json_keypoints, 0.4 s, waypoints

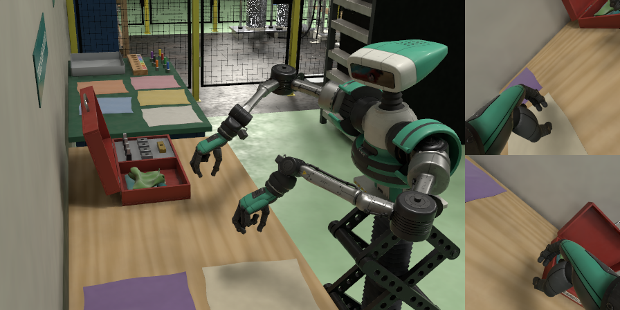R 587 -199 142, 6 0 -100, 100 -2 6, 30, tips 15 24 124, 23 69 125, 6 70 125, -10 40 66, -21 39 60. L 540 147 130, -1 -1 -100, -98 20 0, 31, tips 15 -24 124, 24 -70 125, 6 -70 125, -10 -41 66, -21 -39 60. Base. Camera 974 1408 951, -26 -87 -41, -96 27 2
{"right": {"points": [579.2, -198.6, 262.3, 561.6, -198.1, 140.9, 611.7, -199.0, 144.0], "thumb": [15.2, 24.3, 124.3], "index": [23.4, 69.4, 125.0], "middle": [6.2, 69.7, 125.4], "ring": [-9.9, 40.2, 66.1], "little": [-21.3, 39.0, 59.7]}, "left": {"points": [540.2, 148.1, 249.9, 514.8, 152.1, 130.0, 564.3, 142.2, 129.9], "thumb": [14.8, -24.3, 124.1], "index": [23.9, -69.9, 125.1], "middle": [5.9, -69.7, 125.1], "ring": [-9.8, -40.6, 66.3], "little": [-21.3, -39.3, 60.1]}, "base": [0.0, 0.0, 0.000]}

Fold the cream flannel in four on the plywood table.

{"right": {"points": [579.3, -196.4, 262.6, 561.7, -196.2, 141.3, 611.7, -197.1, 144.4], "thumb": [15.3, 24.1, 124.4], "middle": [6.1, 69.6, 125.7], "little": [-21.0, 39.0, 59.8]}, "left": {"points": [540.2, 150.0, 249.6, 514.7, 153.7, 129.7, 564.4, 143.7, 129.5], "thumb": [14.6, -24.1, 124.2], "index": [24.2, -69.9, 125.3], "middle": [5.9, -69.9, 125.1], "ring": [-9.9, -40.6, 66.4], "little": [-21.4, -39.4, 59.8]}, "base": [0.6, 98.7, -0.005]}
